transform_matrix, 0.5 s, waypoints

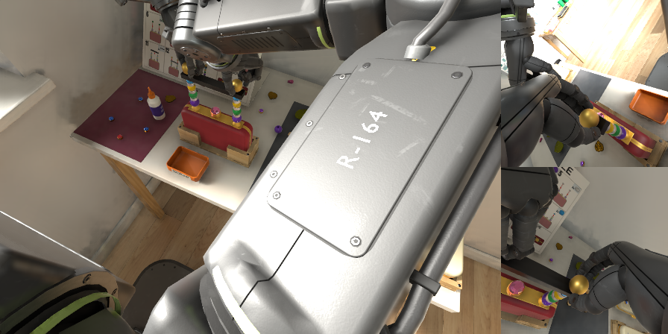R 529 -35 258, 0 0 -100, 98 -21 0, 23, tips 13 21 104, 20 56 105, 5 58 105, -8 34 55, -18 33 50. L 530 86 257, 0 0 -100, 41 91 0, 24, tips 13 -21 105, 20 -57 105, 5 -57 105, -8 -34 55, -18 -33 49. Base. Camera 149 -220 644, 47 17 -87, 41 -91 4
right matrix: 0.210 0.978 0.001 0.529 0.978 -0.210 -0.005 -0.035 -0.005 0.002 -1.000 0.258; gripper: 0.023; thumb: 0.013 0.021 0.104; index: 0.020 0.056 0.105; middle: 0.005 0.058 0.105; ring: -0.008 0.034 0.055; little: -0.018 0.033 0.050
left matrix: -0.913 0.408 0.000 0.530 0.408 0.913 0.002 0.086 0.001 0.002 -1.000 0.257; gripper: 0.024; thumb: 0.013 -0.021 0.105; index: 0.020 -0.057 0.105; middle: 0.005 -0.057 0.105; ring: -0.008 -0.034 0.055; little: -0.018 -0.033 0.049
base: 0.000 0.000 0.000

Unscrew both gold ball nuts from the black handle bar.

right matrix: 0.169 0.986 -0.001 0.529 0.986 -0.169 -0.002 -0.035 -0.002 0.000 -1.000 0.262; gripper: 0.003; thumb: 0.014 0.037 0.100; index: 0.019 0.047 0.103; middle: 0.005 0.050 0.102; ring: -0.008 0.034 0.052; little: -0.017 0.033 0.048
left matrix: -0.929 0.369 -0.002 0.530 0.369 0.929 0.002 0.087 0.002 0.001 -1.000 0.261; gripper: 0.003; thumb: 0.014 -0.033 0.101; index: 0.019 -0.050 0.103; middle: 0.005 -0.052 0.103; ring: -0.008 -0.034 0.053; little: -0.018 -0.033 0.048
